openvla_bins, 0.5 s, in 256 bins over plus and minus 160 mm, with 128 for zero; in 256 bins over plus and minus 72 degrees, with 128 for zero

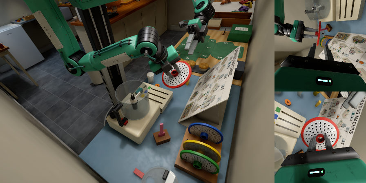R 163 -83 568, 62 38 69, 77 -48 -42, 28. L 240 -192 594, -39 91 -11, 66 36 66, 30. Base. Camera 628, -13 -71 -69

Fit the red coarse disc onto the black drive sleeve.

54 138 122 112 100 136 0 128 128 128 128 128 128 69 128 128 128
